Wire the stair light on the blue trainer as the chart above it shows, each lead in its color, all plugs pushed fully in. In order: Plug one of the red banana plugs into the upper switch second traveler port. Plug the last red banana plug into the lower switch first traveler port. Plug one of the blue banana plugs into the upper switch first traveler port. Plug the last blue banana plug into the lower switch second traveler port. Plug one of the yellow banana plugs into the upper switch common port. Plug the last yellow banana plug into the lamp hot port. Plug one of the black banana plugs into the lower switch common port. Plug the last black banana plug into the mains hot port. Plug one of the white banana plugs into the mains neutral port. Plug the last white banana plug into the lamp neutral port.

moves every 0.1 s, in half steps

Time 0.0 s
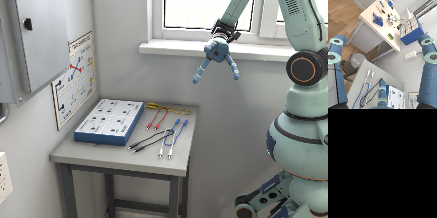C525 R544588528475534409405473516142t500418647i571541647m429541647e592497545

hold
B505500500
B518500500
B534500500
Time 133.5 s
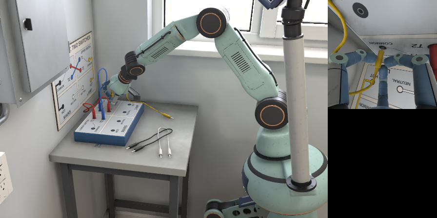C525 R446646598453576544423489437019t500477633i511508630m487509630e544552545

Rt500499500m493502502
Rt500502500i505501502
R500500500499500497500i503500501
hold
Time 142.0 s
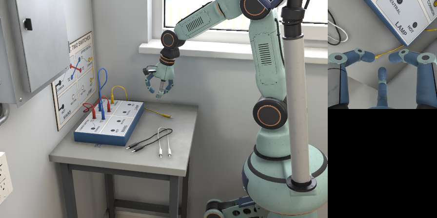C525 R498635581478597510497490599028t500477633i519511633m481511633e577535533

R541528510478564479500t500502498i493496496m507496496
R538532507481562481500t500501499i498499499m502499499
R532534509487556487500t500505499i496498498m504498498
R523536505493538493500t500502501i504502502m496502502
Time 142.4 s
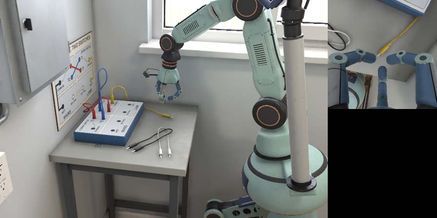C525 R506643583492600504539500592020t500479631i514508631m486508631e572536537

R515538502498520496500
R508534503
R502522501500500500500
R502512501
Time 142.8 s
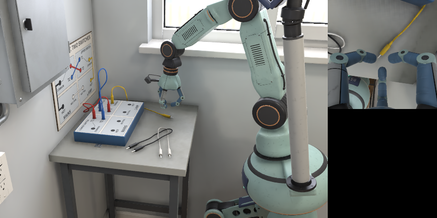C525 R507649583493600503544500590026t500479632i518510632m482510632e569537539

hold
hold
hold
R499510502498504499500
R498520506498508496500
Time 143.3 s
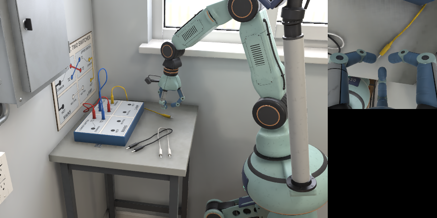C525 R508650583494600503545500589026t500479632i518510632m482510632e569538539

R498528511498510496500
R498532511498512496500
R498534511499512494500
R498534511499510494500
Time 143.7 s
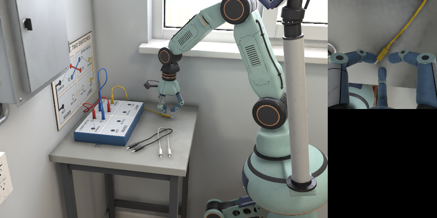C525 R507657586498600501552500585026t500479632i518510632m482510632e563541543

R498532506498508496500
R500528504
R499520502500502500500
R500512500t500505500i496498500m504498500
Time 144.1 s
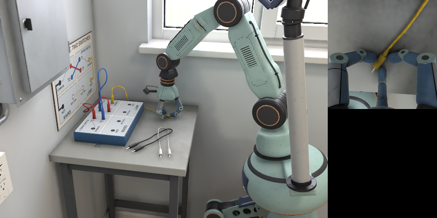C525 R507663587500600500556500583026t500479632i518510632m482510632e559543546

R501508498
R500506500t500505500i496498500m504498500
R500504500t500504500i496498500m504498500
Rt500499500i500499500m500500501
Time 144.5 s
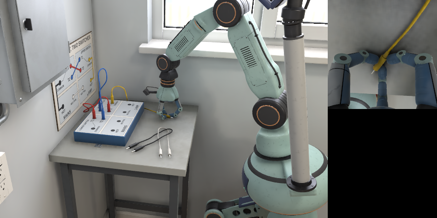C525 R507664587499600501556500583017t500484632i515509632m486509632e559543547

Rt500501499i496497498m503498498
Rt500504497i493495495m507496495
Rt500507495i490494493m509495493
Rt500507496
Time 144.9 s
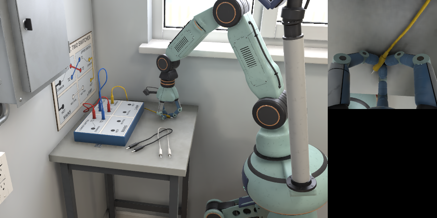C525 R507664587499600500556500583011t500484631i510507630m490507629e558543547

Rt500507496m506495496
Rt500507497m505495497
hold
Rt500507497i495495497
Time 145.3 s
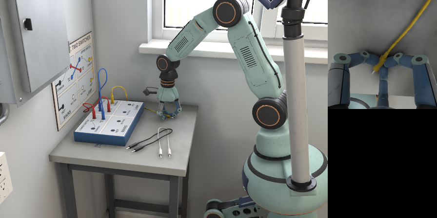C525 R507664587499600500556500583008t500485631i508507629m492507629e558543547

R500494500
R500486500
R500480500
R499474502
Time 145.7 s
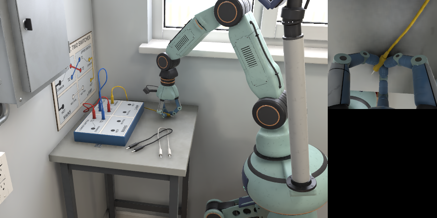C525 R507662587499600500556500583008t500485631i508507630m492507629e560543546

R492456502502494508500
R479440503505488518500
R455434507511482531500
R428438513515474543500
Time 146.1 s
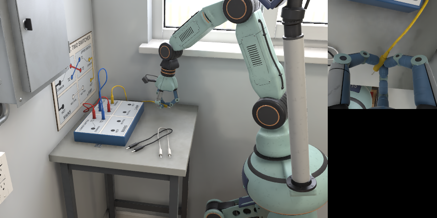C525 R502650588486599504548503587008t500485631i508507630m492507629e567539541

R414448516520472546500
R410460519522474544500
R414470516522476540500
R422478514521480534500
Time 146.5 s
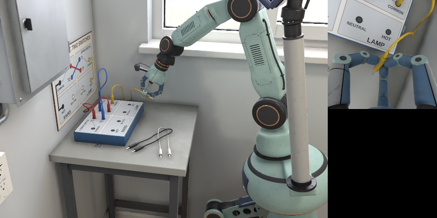C525 R481640592454588513528501596008t500485631i508507630m492507629e569538540

R436482511518484528500
R447486509516488524500
R457492508513492520500
R464496508511492516500
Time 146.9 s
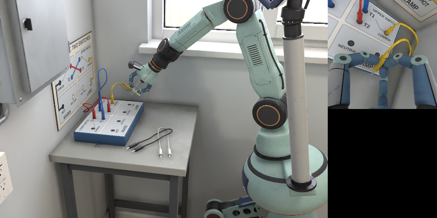C525 R469636594437576517519494598008t500485631i508507630m492507629e566539541

R468496506510492514500
R471496505510494514500
R475500503509494513500
R476502504509494513500
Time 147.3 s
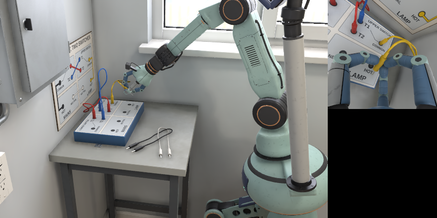C525 R462636595429568519515488598008t500485631i508507630m492507629e563541543

R478502505510494511500
R479506503510494511500
R482510503509496513500
R485514505508498510500
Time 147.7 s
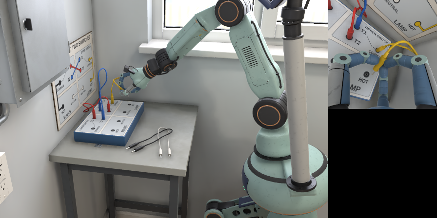C525 R457637596423560520513483598008t500485631i508507630m492507629e559543545

R490522505506498506500
R492526502
R494524501
R497516501
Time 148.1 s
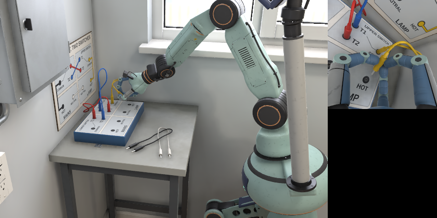C525 R455642597421558521512481597008t500485631i508507630m492507629e555545547

R500508500
hold
hold
hold
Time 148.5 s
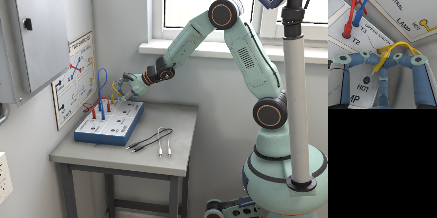C525 R455643597421558521512481597008t500485631i508507630m492507629e555546547

hold
hold
R511504498504498500500
R519508496506496499500
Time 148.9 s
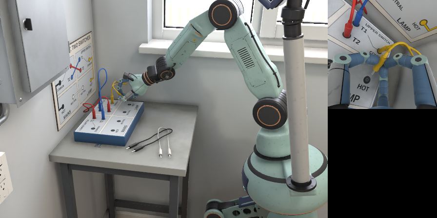C525 R456643596421557522512480597008t500485631i508507630m492507629e555545547

R515508495
R508510498
R503512499
R501514498
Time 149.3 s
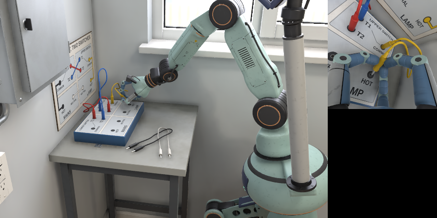C525 R458645596421558521511478597008t500485631i508507630m492507629e555545547

R501512498
R503508499
R508502503496504495500
R512498503489506491500
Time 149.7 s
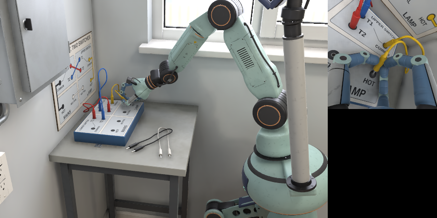C525 R459647596422558521511479597008t500485631i507507630m493508629e555546548

R519498503486508489500
R524498503484512488500
R522498502485512486500
R517498504485510486500
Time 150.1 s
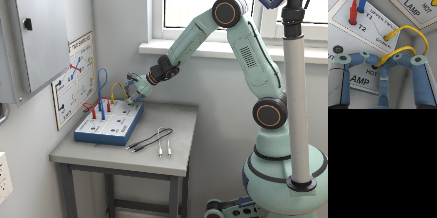C525 R463646596429568520517489598008t500484632i507507630m494508629e558544546

R510504504484510488500
R503506502486510489500
R501508503491508492500
R499510502494506494500
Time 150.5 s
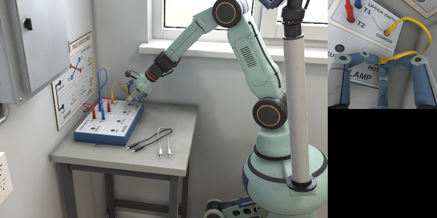C525 R465647596436575517523497597008t500484632i507508630m494507628e558544546

R500508500496502495500t500508495i496494495
hold
hold
R499506502500500500500m503497498
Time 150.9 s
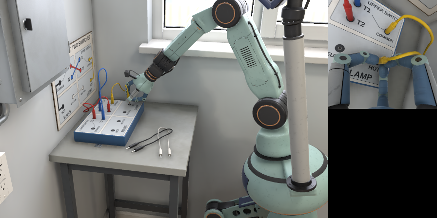C525 R465647596438577517524499597007t500484632i507508629m493506628e558544547

hold
hold
hold
R501504498t500510494i494492494m505497497
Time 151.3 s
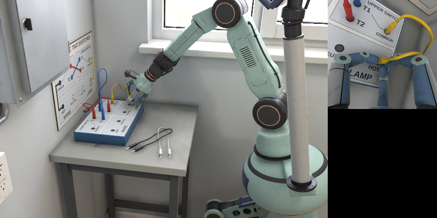C525 R465647597438577517525499597007t500484632i508508629m494506628e558544547

R504504498t500512491i491490491m508495494
R504504498t500513491
Rt500515491i489489490m510494494
R501506498
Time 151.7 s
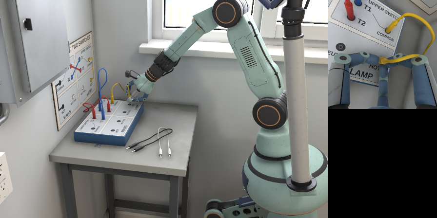C525 R466648596438577517525499597007t500485632i508508629m494506628e558544546

R500508500t500514491i488490490m510491491
R497510501
R497508501t500515490i487489489m511491490
hold
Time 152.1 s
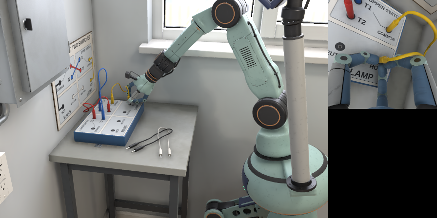C525 R466649596438577517525499597002t500486632i503508628m494501627e557544547

Rt500514491i491489492m511496493
Rt500514491m511497494
hold
R496504502
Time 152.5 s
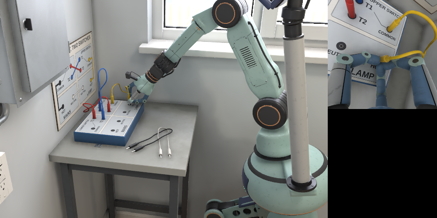C525 R466649596438577517524499597001t500487633i502507628m494500627e558544546

Rt500515490i491489491m512497493
hold
Rt500509494i494493495m507498496
R499502502t500501499i499499499m502499499
Rt500498500i501501500m499501500
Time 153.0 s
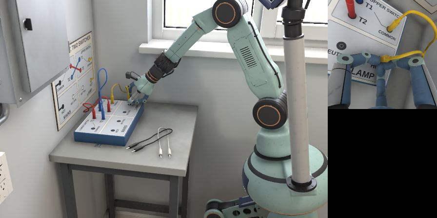C525 R466649596438577517525499597002t500487633i502507629m494500627e558544546

R497500501499500497500t500495500i506503501m495504501
R494492498497500493500t500492501i512504502m490508503
R494484498496498488500t500492501i512504503m490509504
R494478501495498482500t500496500i510503503m492507504
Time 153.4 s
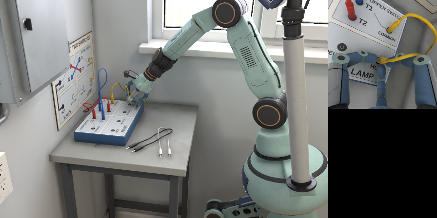C525 R466647596442580515524499597018t500479634i512511630m486506630e558544546

R495480504493500477500t500499499i507500502
R498486503492500469500i505499502m498503502
R501492503490500463500i504499501m499502501
R499494502491502461500i503499501
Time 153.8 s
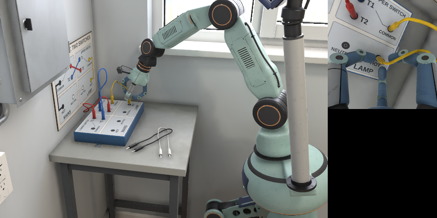C525 R466644596461592510524500597026t500478633i518511633m482510633e554546548

R497494501490500463500
R497496498489500462500m499500500
R498496499491500466500
R500498500496500481500i501501500
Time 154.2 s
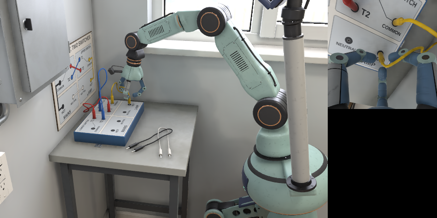C525 R466643596488599503524500597027t500478633i519510633m482511633e545553552

hold
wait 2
Ri499500500
hold
R498502499
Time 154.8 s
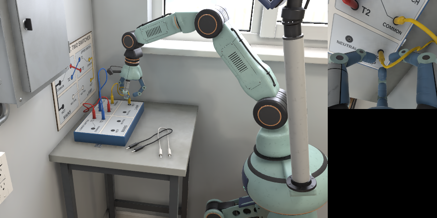C525 R467643596490599503524500597027t500478633i519511633m481511633e544554553

hold
R498500499
hold
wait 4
R497500501t500505500i496498500m504498500
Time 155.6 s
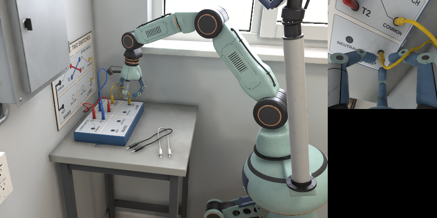C525 R466643596490599503524500597027t500478633i519511633m481511633e544554553

R496500502
Rt500505500i496498500m504498500
R499500502t500504500i496497500m505497500
Rt500504500i496497500
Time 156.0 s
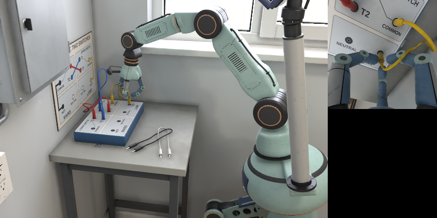C525 R466643596490599503524500597016t500484633i514508633m486508633e543555553

Rt500504500i496497500m504497500
Rt500504500i496497500m505497500
Rt500504500i496498500m505497500
Rt500499500i496498500m505497500
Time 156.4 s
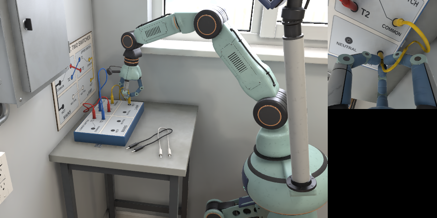C525 R466643596490599503524500597007t500488633i509505633m490506633e543555553

Ri495497500m500500499
R501504498t500505497i495497497m506497496
R503506499i495497495m506497495
R503512499t500507497i495497495m507496495
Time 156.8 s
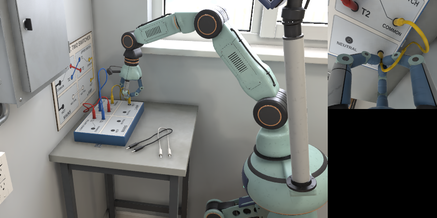C525 R466643596490599503524500597006t500487633i508505634m491506633e544554553

R501518498t500507496i494496494m508495494
R500522500t500507496i493495494m508494494
R500526500t500508496i492495493m509493493
R500526500i491494493
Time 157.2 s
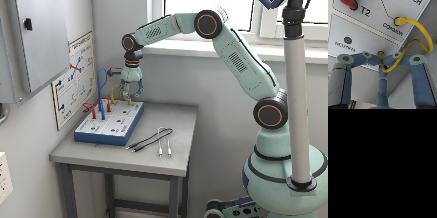C525 R466645596490599503524500597006t500488632i509506632m491507633e543555553

R500522500t500508496i490494493m510492493
R499524502t500509495i490493492m511492492
hold
Rt500510495i488492491m512491491
hold
R500522500t500511494i487492490m514490490
R500512500
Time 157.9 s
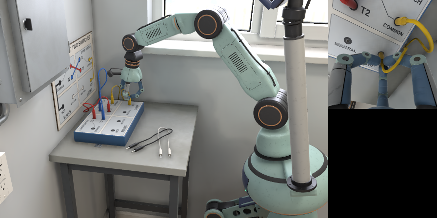C525 R466645596489599503524500597006t500488632i509506632m491507632e543555553

R500504500t500512494i486491489m515490489
R500502500t500513493i485491488m515489487
R500500500t500512493
Rt500505498i493495496m507494495
Rt500486508i511506506m489505506
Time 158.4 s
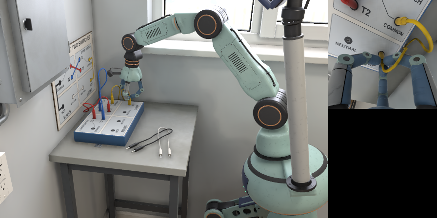C525 R466645596490599503524500597006t500488633i508506633m491507633e544555553

Rt500475510i525514510m475513510
Ri530516510m471515510
Rt500482504i524513506m479511506
Rt500491501i516509502m491505501
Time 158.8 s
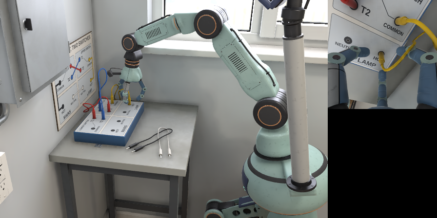C525 R466645596490599503524500597063t500462643i536521644m465520644e544555553

Rt500494501i510505501
Rt500498500
Rt500499500i501500500
Ri495497499
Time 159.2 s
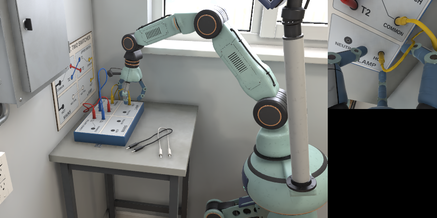C525 R466645596490599503524500597071t500459644i542524644m464521643e544555553

R500498500i494497499
R500494500
R502488501501500503500i497498500
R508480503502500504500
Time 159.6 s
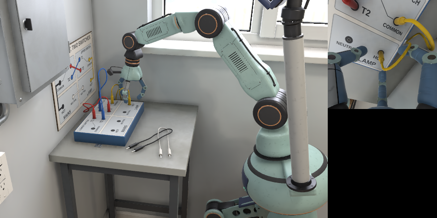C525 R466644596489599503524500597067t500459644i537521643m464521643e544554552

R520470506505500508500i499499500
R531462508508500514500
R543456511509500520500
R552452514512500522500
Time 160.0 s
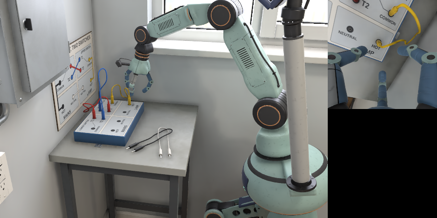C525 R474634598477597509524497597067t500459644i536521643m464521643e554546548

R559446516514500526500
R559444511514498526500
R548454495513488513500
R533470478513474499500
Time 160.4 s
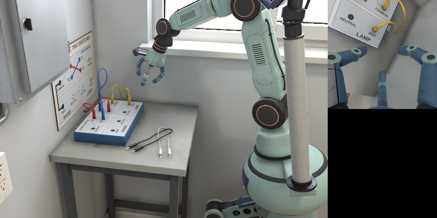C525 R485624598463591517519490598067t500459644i536521643m464521643e571537539

R519482470518456490500
R512490463524440489500
R508498458526434493500
R505500458527434496500
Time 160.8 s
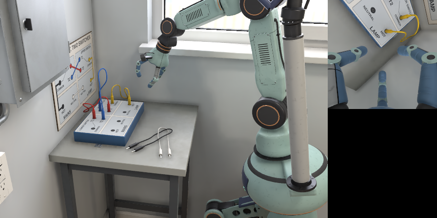C525 R488622590461591517474472592067t500459644i536521643m464521643e578535534

R503502454528434497500
R502506452529432499500
R501508451529434499500
R501508451531436500500
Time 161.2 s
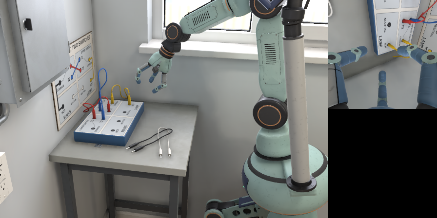C525 R487623579454587515434455560067t500459644i536521643m464521643e584533530

R499510450533436500500
R498510447534436498500
R499512445534438498500
R498512444535438496500
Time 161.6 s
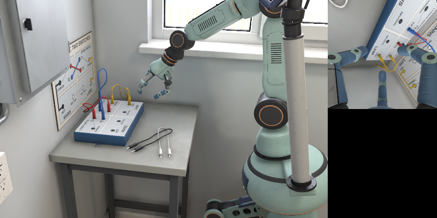C525 R487625569448584515417447516067t500459644i536521643m464521643e589532528

R498514444536436492500
R495514445537438490500
R495514445535440489500
R495514445533440485500
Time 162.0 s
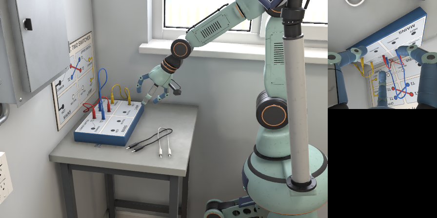C525 R486629555448585514421459455067t500459644i536521643m464521643e591532529

R495514445533438481500
R495514445533440478500t500503497i495497493m505497493
R494514446531440477500t500509493i489494489m511494489
R494516446529438476500t500511489m510494490
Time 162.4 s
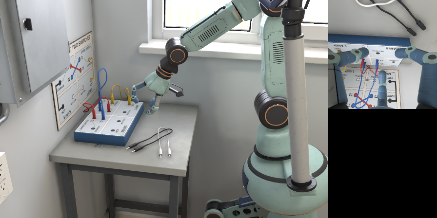C525 R485632544457589513447487416051t500465639i528516636m472517636e588532531

R493516448526438474500t500510492i491495495m509494495
R492516450524438473500i492495498m508495498
R493516451522438473500t500503499i495497500m504497500
R495518452520438472500t500503499i496497500m504498500
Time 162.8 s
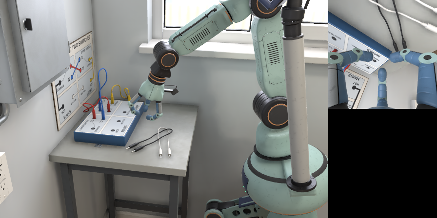C525 R484636533470595513492511401034t500472633i521512633m479512632e579534532

R494520454518436476500t500505499
R493520455515436476500t500499499i497498499m503498499
R494522458514434478500t500501498i493496496m507496496
R494524461513434480500t500501500i497499499m502499499
